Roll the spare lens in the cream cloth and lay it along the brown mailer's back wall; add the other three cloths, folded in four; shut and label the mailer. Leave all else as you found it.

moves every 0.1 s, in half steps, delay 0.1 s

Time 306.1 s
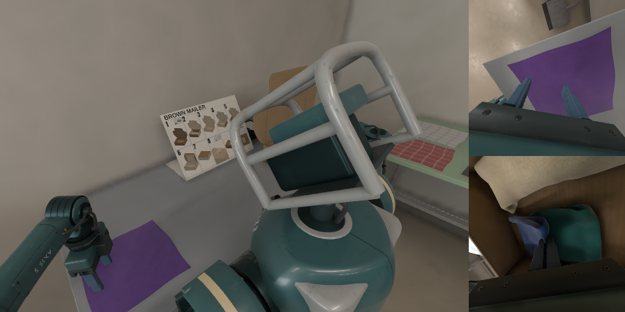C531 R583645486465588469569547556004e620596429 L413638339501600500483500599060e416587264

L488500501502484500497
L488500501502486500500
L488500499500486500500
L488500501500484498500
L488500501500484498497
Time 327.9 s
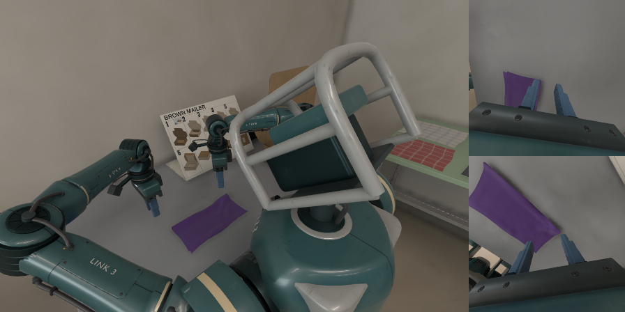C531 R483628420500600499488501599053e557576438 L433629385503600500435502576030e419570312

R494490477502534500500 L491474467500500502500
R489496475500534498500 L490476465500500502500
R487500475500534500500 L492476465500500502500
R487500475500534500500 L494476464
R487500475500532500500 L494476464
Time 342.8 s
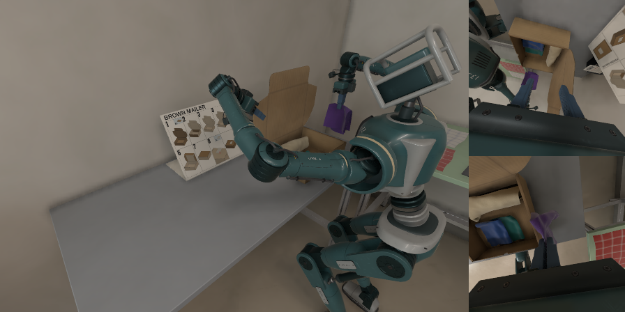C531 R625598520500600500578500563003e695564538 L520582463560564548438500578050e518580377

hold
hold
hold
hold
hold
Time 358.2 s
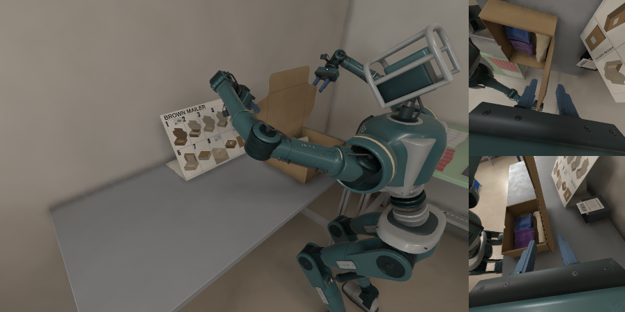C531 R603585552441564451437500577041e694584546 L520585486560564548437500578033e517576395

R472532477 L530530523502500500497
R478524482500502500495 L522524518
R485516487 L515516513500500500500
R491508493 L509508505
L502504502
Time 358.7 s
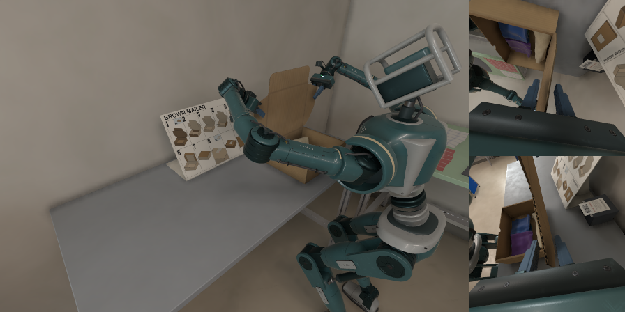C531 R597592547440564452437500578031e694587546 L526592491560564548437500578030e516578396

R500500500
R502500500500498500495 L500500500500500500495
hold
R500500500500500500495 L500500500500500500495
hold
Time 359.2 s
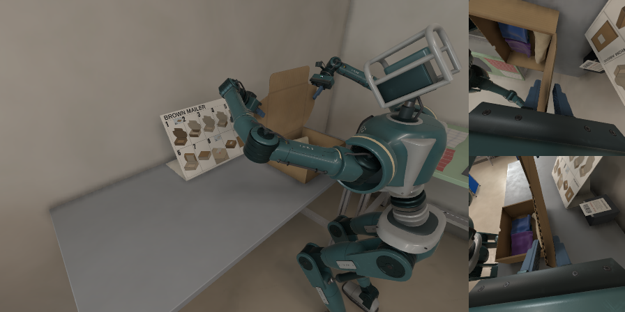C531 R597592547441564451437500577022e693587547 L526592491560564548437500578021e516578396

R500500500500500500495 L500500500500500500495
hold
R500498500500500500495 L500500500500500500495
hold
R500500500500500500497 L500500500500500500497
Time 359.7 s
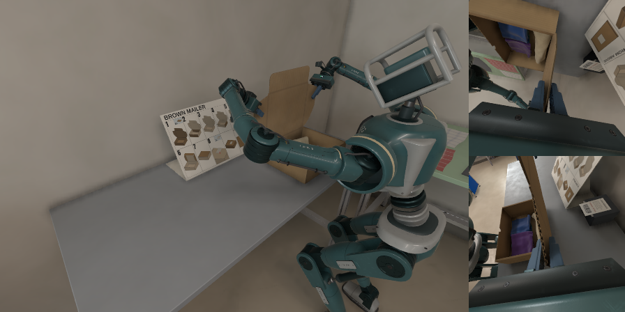C531 R597592547440564452437500578011e693587547 L526592491560564548437500578011e516578396

hold
R500500500500500500497 L500500500500500500497
R500500500
hold
hold
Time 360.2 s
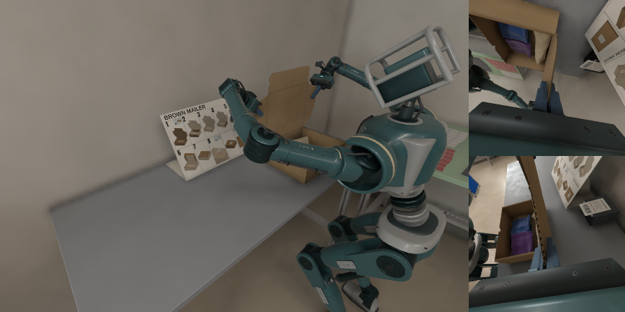C531 R597592547440564452437500578003e693587547 L526592491560564548437500578003e516578396

hold
R500500500500500500505
R500500500500504500500 L500500500500496500500
R502500498500508500500 L502500498500490500500
R504500496500516500500 L504500496500484500500
R503500494500522500500 L506500495500478500500
R503500492500526500500 L507500493500474500500
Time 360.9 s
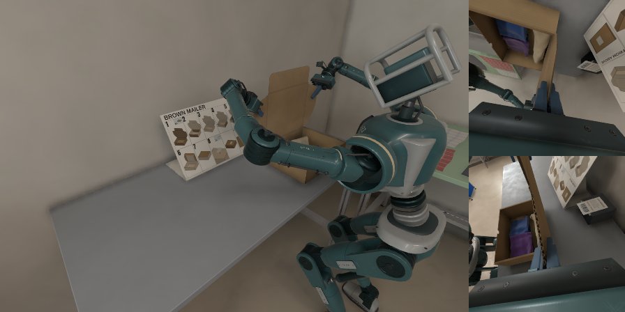C531 R597592546437564456442500582003e696587546 L527592490556564552432500573002e516578393

R505500489500530500500 L507500493500470500500
R505500489500534500500 L509500493500466500500e510494455
R503500490500536498500e535490484 L510500495498464500500
R503500490500536498500e531486485 L510500495498464500500
R501500488500536498500 L512502495498464500500
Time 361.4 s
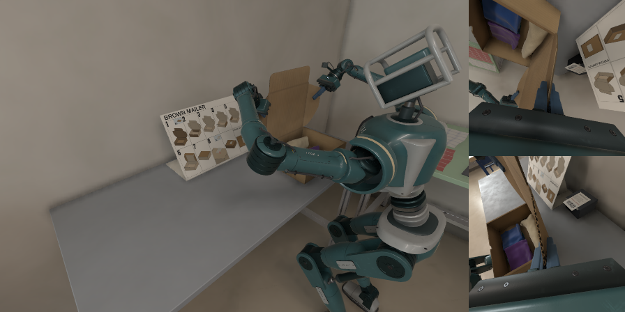C531 R598592544427564476469500595003e706586543 L529592488539564566414500550003e518578381

R501500488500536498500 L512502495498464500500
R501500488500536498500 L512502497498464500500
R499500488500536498500 L512502497498464500500
R499500488500536498500 L512502499498464500500
R497500488500534498500 L512502499498466500500
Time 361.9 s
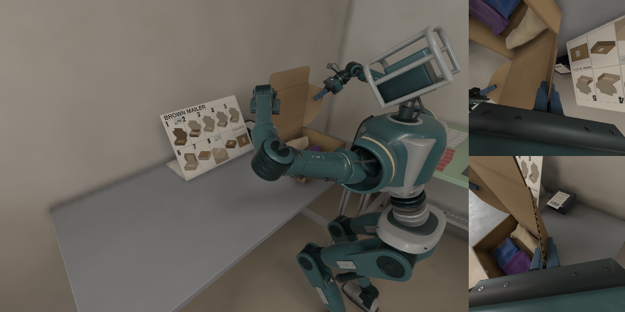C531 R599592540423564502503500600003e712584540 L532592487513564576402500518003e521577373

R497500488500532498500 L512502501498468500500
R497500490500530498500 L510502501498470500500
R495498490500526498500 L508502501498474498500
R495498494500518498500e484476500 L506502501498482498500
Le506484503
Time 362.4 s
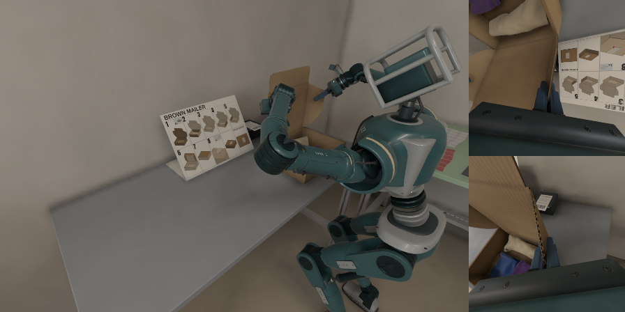C531 R598592537427563525533500594003e709579540 L535592487490563577401500488003e522571373

hold
L500502500498500500500
hold
hold
R500500496500508498500 L504504500498492500500
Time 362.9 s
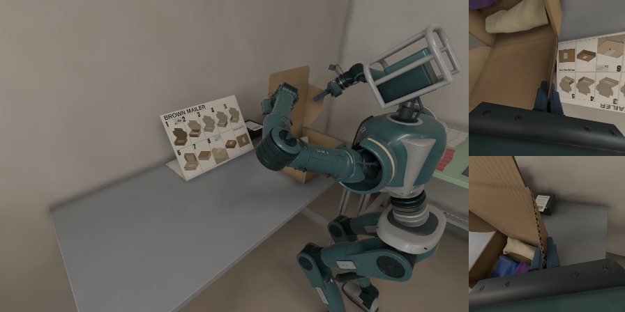C531 R598592537428564528536500593003e708577540 L535591487488564576401500484002e523569374

R497500494500516498500 L506504501498484500500
R495500492500524498500 L508504501498476500500
R495500490498530498500 L508504503498470498500
R493500489498534498500 L510504503498468498500
R491500489500534498500 L511504505496464500500
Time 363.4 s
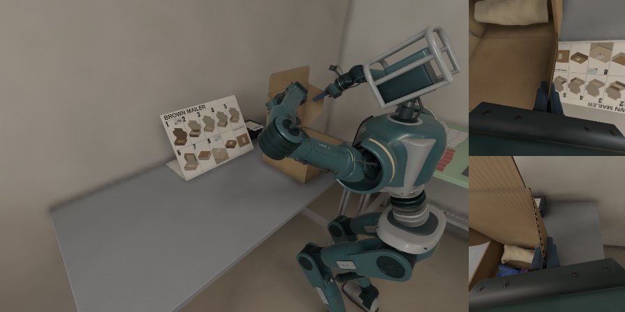C531 R597592535435564542554500584003e703573540 L537591488473563572406501465003e525564377

R491500491500534498500 L511504505496464500500
R491500491500536498500 L509504505498464500500
R489498491500536498500e436452486 L509504507498464500500e531446553
R489498493500536498500e438454482 L509504507498462500500e536446557
R489500493500534500500 L507504507498464500500e536456557
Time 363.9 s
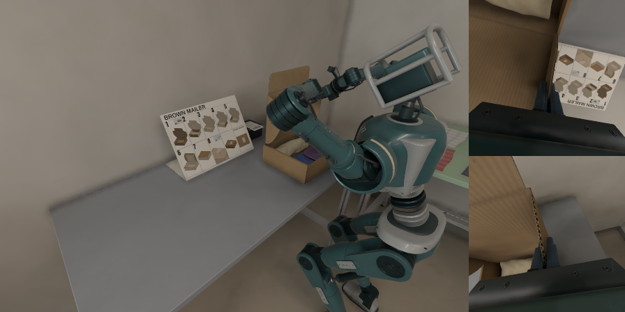C531 R595592533453564561580500561003e687561538 L540591490450564559424500435003e531551390

R491500493500532500500 L507504507498468500500
R491498495500526498500 L505504506498474500500
R492498497500518498540 L502504504498480500540
R496498498500510500540 L500504502498488500540
R500500498500504500540 L500502502500496500540
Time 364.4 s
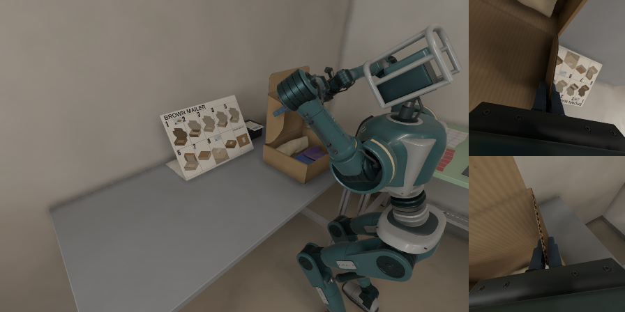C531 R593592532469564571592500540012e673554534 L542592491437564545442500418010e539542402

R500500500500500500540 L500500502500500500540
R500500500500500500540 L500500500500500500540
R500500500500500500536 L500500500500500500538
hold
hold
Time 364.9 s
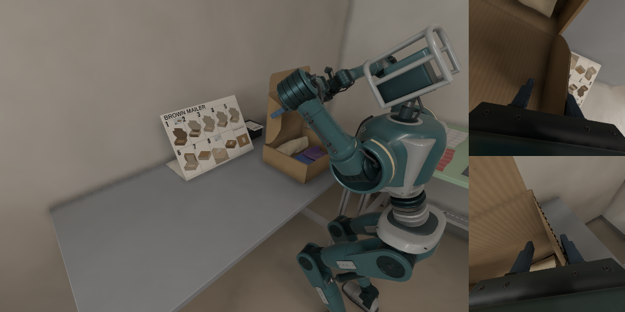C531 R593592532470564571592500539057e673554534 L542592491437564544443500418055e539542403

hold
hold
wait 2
R500500500500500500538 L502498500500500500538
hold
hold
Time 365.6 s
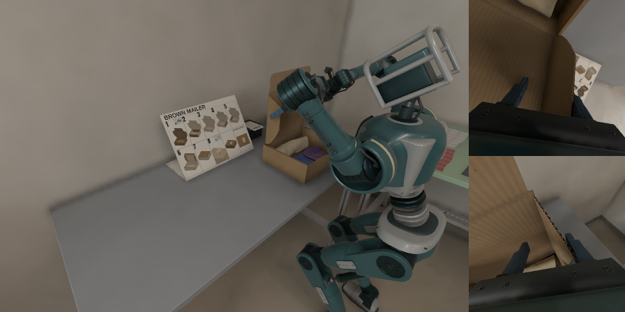C531 R593592532470564571592500539076e673554534 L542592491437564544442500418075e539542403

hold
hold
hold
hold
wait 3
R502500500500496498500 L498500498500504500500
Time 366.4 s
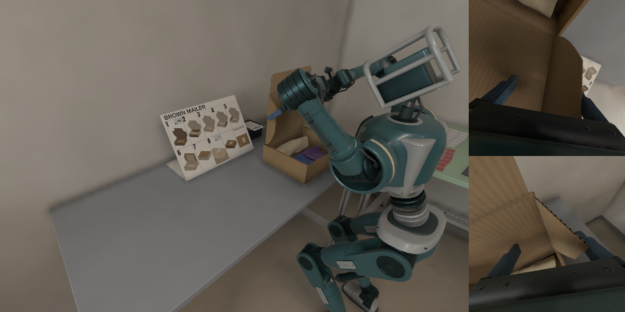C531 R593592532470564571592500539109e673554534 L542592491437564544442500418108e539542403

R504500500500492498500 L498500496500510500500
R504498500500488500500 L497498494500516500500
R506496501498482500500 L497496492500522500500
R508496501498478500500 L497496490500526500500
R510498501500476500500 L497496490500528500500
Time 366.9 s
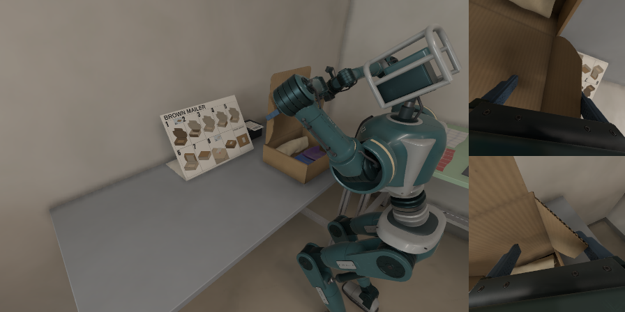C531 R594591532463564567588500548109e678556536 L541591490443564551433500426108e535545397

R510498501500474500500 L497494488500530500500
R510496501500474500500 L496492484500532500500e478536444
R512492501500476500500 L494490482500530500500
R516490500500476500500 L494488481500530500500
R516492500500474500500 L494488481500530498500
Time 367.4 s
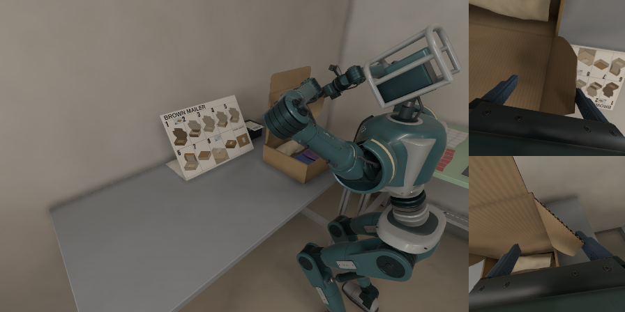C531 R597590532448564557574500567108e690562539 L540589486460564565415500448108e529555383

R516490502500474502500 L494486479500530498496
R518490502498476500500 L491480473500530500500
R518488500500476500497 L489474467500530500495
R522484500500474500500 L486466457500532500495
R530478501500474500495 L485460451500532500500
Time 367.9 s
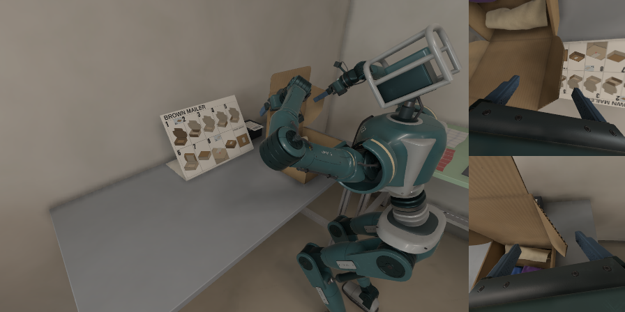C531 R602587532436564543555500583105e704571539 L538584479481564574403500474103e525569369

R542468500500476500500 L485460453500530500495
R550462499498476500495 L484468461502530500500
R550458501498476500500 L486484479508528497495
R544460502500474498495 L488500499511528493500
R525470508501476494500 L491506509511526491495
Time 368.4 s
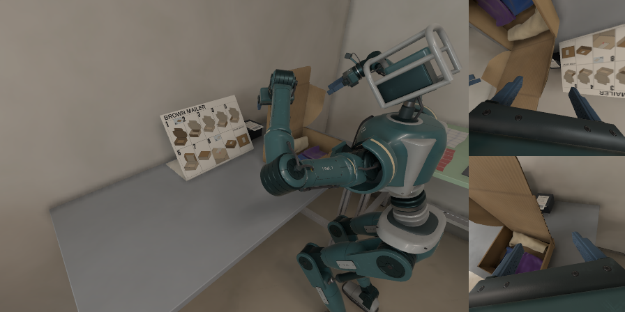C531 R614578532428564526534500594095e717579535 L534576468504562579400502503089e525580360

R505478514501478490495e492488501 L491508509511526491500
R494482517499478488500 L489508509513526493500
R490482517499478488495 L489508509513526493495
R490484517501478488500 L491508509513526491500
R490484519501478488496 L489506507513526491500
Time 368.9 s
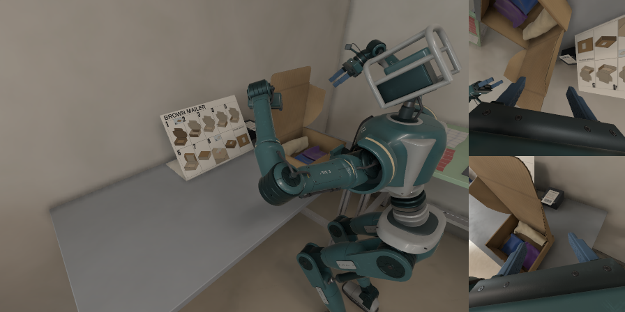C531 R616571536430571509512498599081e715577536 L531578470529551581405507529079e524586360

R490484519501478488500 L488506505513526493500
R492484517501478488496 L491506507513526493495
R492482517501478488500 L491506507513526491500e492494519
R492482519501478488497 L488506505513526491500e490494523
R492482519501480488500 L488506505513526493500e489494527
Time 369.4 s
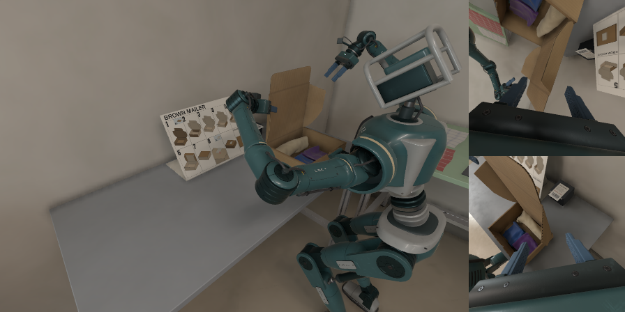C531 R613566541438578496490497599073e705572539 L528579472553538576416510553074e522586364

R492482519501480488496 L488508505513526493496
R492484519501478488500 L488508505513526493500
R492484517501478488500 L488506505513526491497
R487486513503478488500 L488506505513526491500
R485490508505478489497 L488506503513526493500
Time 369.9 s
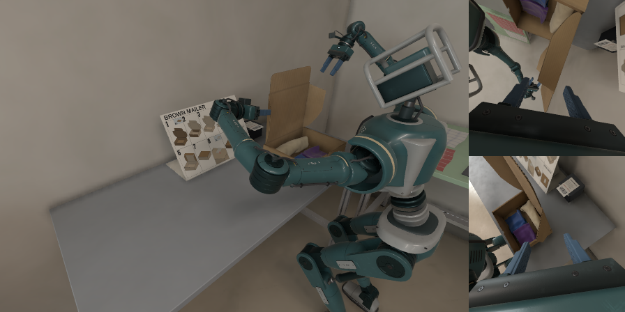C531 R611561546450585484469499595066e692566540 L525581473573524564433507574067e518586373

R480494502507480491500 L488508503513528493500
R478496500509480491500 L488508503513526491495
R478498498511478491500 L488506503513526491500
R478498496509478491500e464476485 L486506501513526493500
R480496498507480491500e466474481 L488508503511524493500
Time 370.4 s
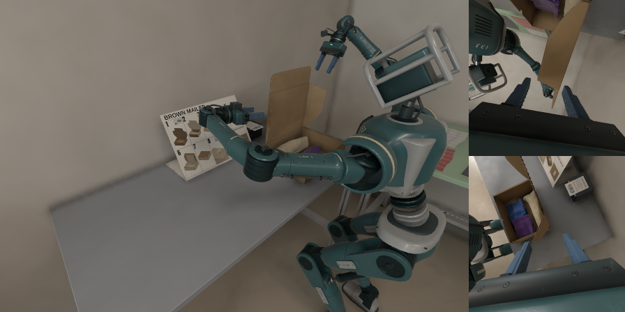C531 R605560546462591481449496586063e680560539 L521583474588510546454501589062e515587387

R484496498507484493497e472478485 L490506503509520493500
R488498499506488495497e481484488 L492504501508516495500
R492498499504492498500e487488491 L496502500504510498497
L498502500502504498500
R498500500
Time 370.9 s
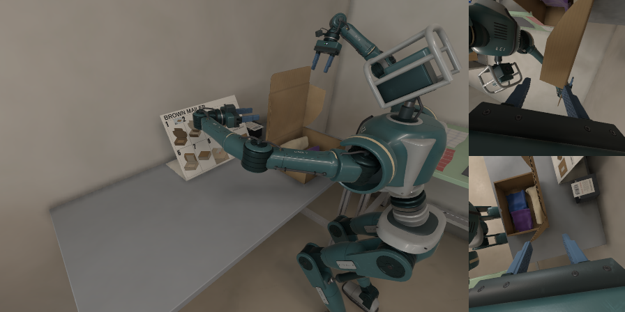C531 R601559546470594482437495578060e673555535 L519585474595502530470495595059e514589400

hold
hold
hold
hold
R487502489500500500497
R468504477500500498495
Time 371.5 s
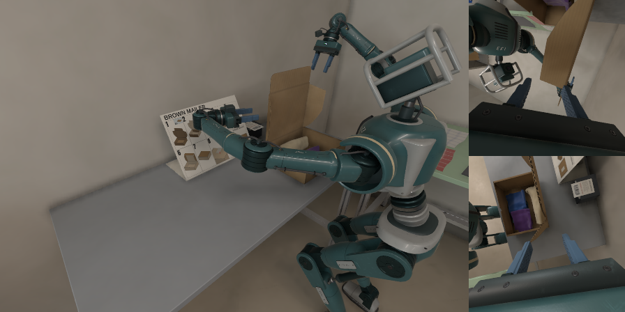C531 R601559546470594482437495578059e672555535 L519585474595502530470495595059e514589400

R446506463500500498495
R431508453
R424510445498500500495
R424508441
R426506443500500500495
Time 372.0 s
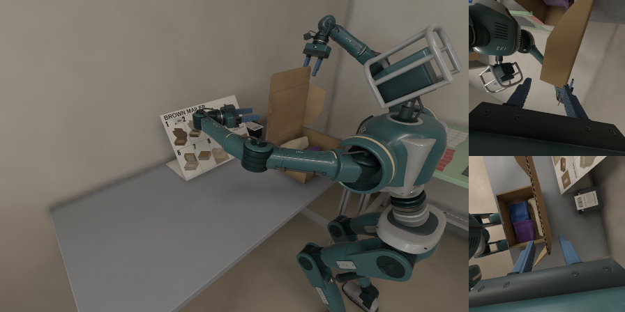C531 R584561533471594481437496578046e662553532 L519585474595502530470495595059e514589400

R426506443e442488468
R426508443500500500495e442490464
R428506443
R443506457500500500495
R463506472
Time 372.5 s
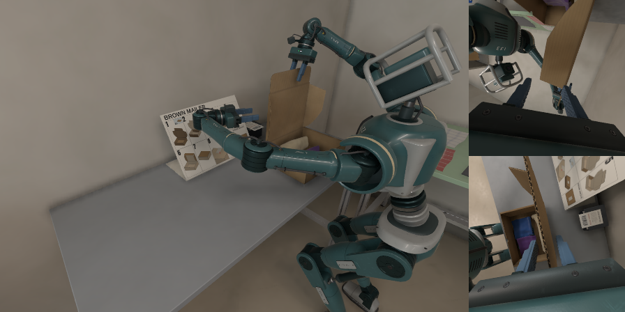C531 R564563517472594481437497578032e645551522 L519585474595502530470495595059e514589400

R482504486500500502497
hold
hold
R500500500500500500495
hold
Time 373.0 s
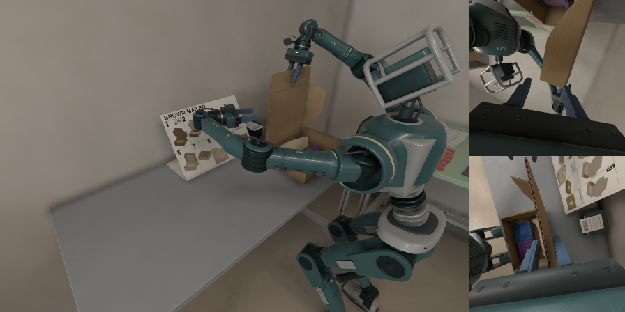C531 R561564514471594481437496578024e641551519 L519585474595502530470495595059e514589400

R500500500500500500495
hold
R500500500500500500495
hold
R500500500500500500496
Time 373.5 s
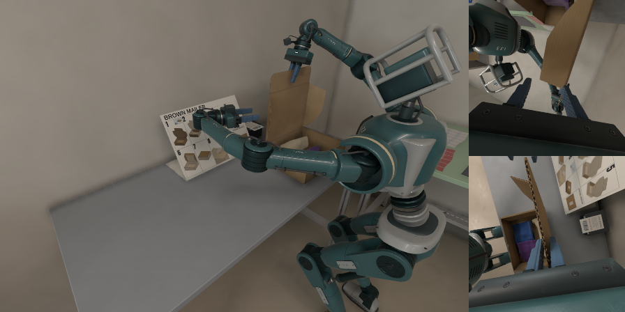C531 R561564514471594481437496578013e641551519 L519585474595502530470495595059e514589400

hold
R500500500500500500497
hold
R500500500500500500497
hold
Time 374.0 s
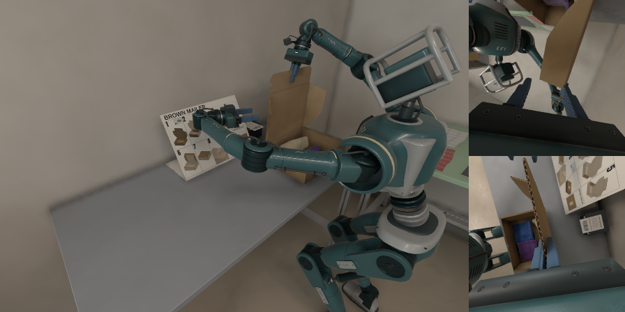C531 R561564514471594481437496577003e641551519 L519585474595502530470495595059e514589400

hold
R500500500504500504505
R502500498509500507500
R504502496515500513500
R504502496520500516500
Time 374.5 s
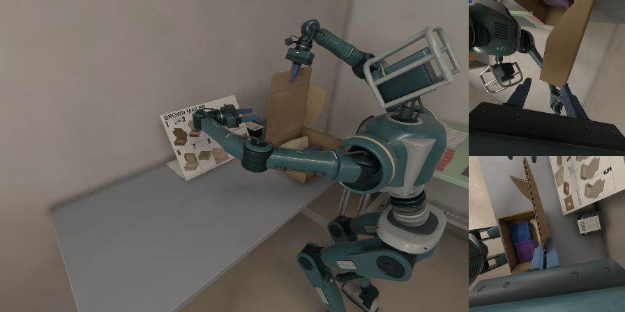C531 R561564514468594485437491577003e643551520 L519585474595502530470495595059e514589400

R504502496524502520500
R504502496528502521500
R504504496530500523500
R504504496530500523500
R504506496530500523500e551486503
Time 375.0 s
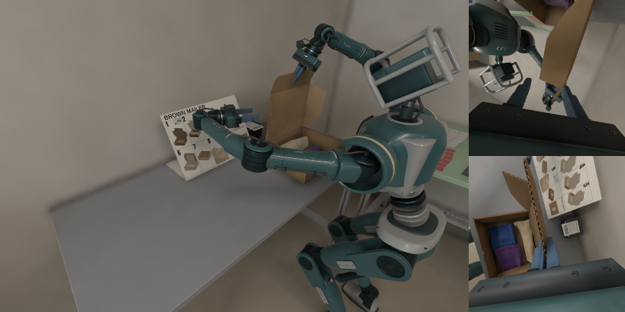C531 R562564512450586507442461571003e656548525 L519585474595502530470495595059e514589400

R504506496530502523500
R504506496530502523500
R504506498530502523500
R504508498528500521500
R504508498528500521500
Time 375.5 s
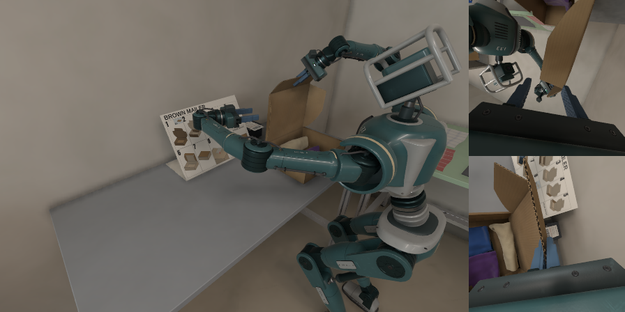C531 R564566511433568529455431556003e667545525 L519585474595502530470495595059e514589400

R502508498530500523500
R502508498528500523500
R502510498528500521500
R502510498528500521500
R502510498528500521500e503494494
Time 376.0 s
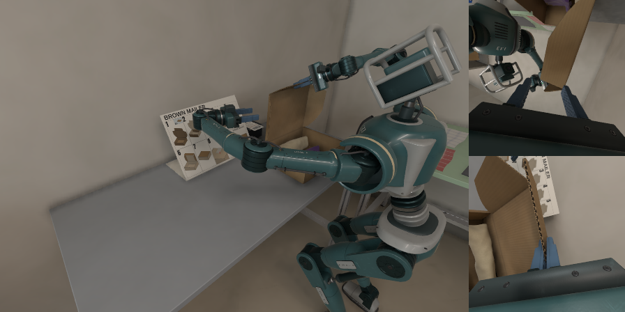C531 R565568509420541544472410534003e673543524 L519585474595502530470495595059e514589400

R500510500528500521500e495496494
R500510500528500521500e486500499
R500510502528500521500e480504502
R498510502526500519500
R498510502524500518500
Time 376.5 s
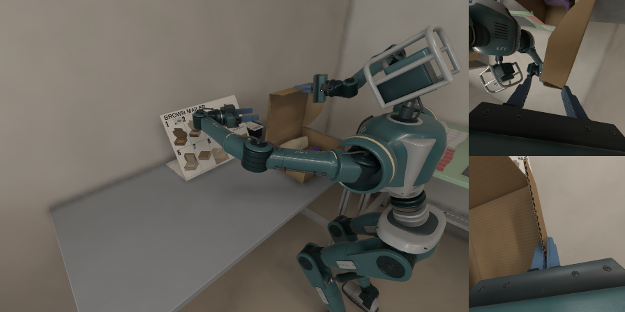C531 R565570509415510551494401508003e671543524 L519585474595502530470495595059e514589400

R498510502524500518500
R498508502522500516500
R498508502520500514500
R498508500517500512500e473500493
R498506500513500509500e479476468
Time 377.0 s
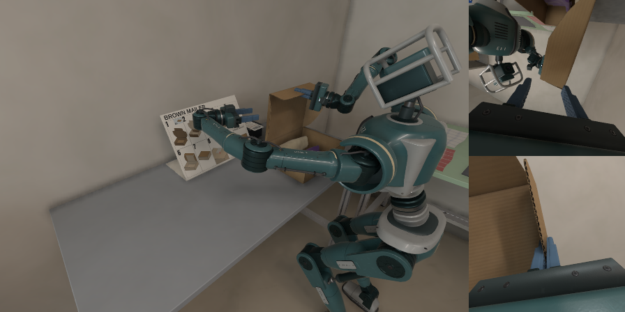C531 R565572509415485550510401488003e663546525 L519585474595502530470495595059e514589400

R498504502509502505500e485460449
Re492472461
hold
R498500502500502500500
hold
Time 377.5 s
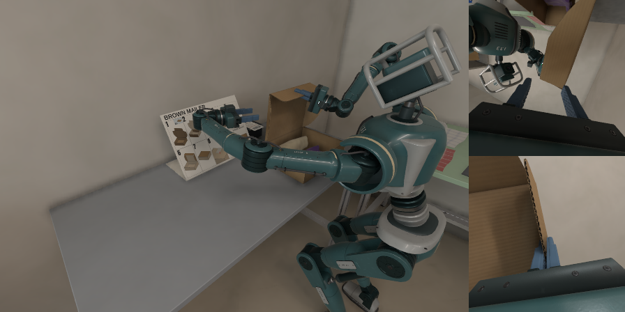C531 R565573509415479549514403483003e661540517 L519585474595502530470495595059e514590400

R498500502500502500537
R498500502498502498500
R500500502493502495540
R502496500485500489540
R504492498478500484540
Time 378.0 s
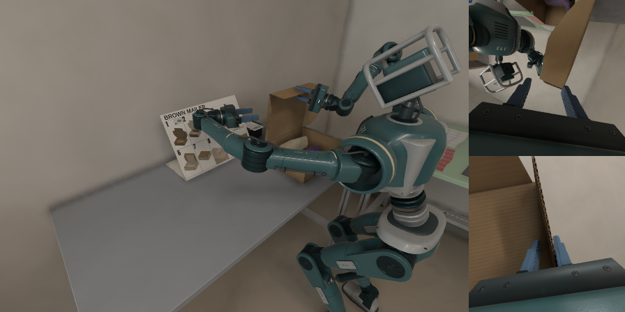C531 R565573509415484550511401486031e662539518 L519585474595502530470495595059e514590400

R508490497474500481540e547484491
R510490495472500477540
R511486493472500477540
R511486493472500479538e539500504
R512484495472500479500e529510513
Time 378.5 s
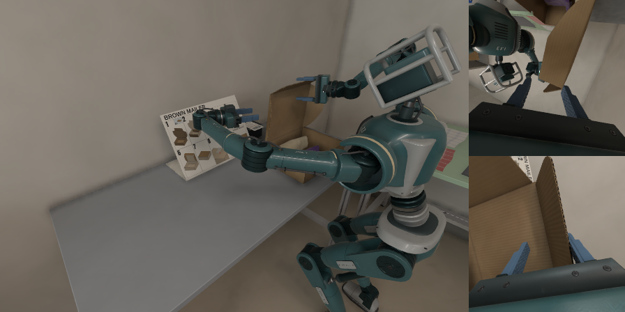C531 R568570508415514551490401511076e674536516 L519585474595502530470495595059e514589400

R512482497472500477500e525508512
R516478494470500477500e519510512
R519474490472500479500e514512515
R523470490474500481500e511510511
R527466489478500482495e512502503
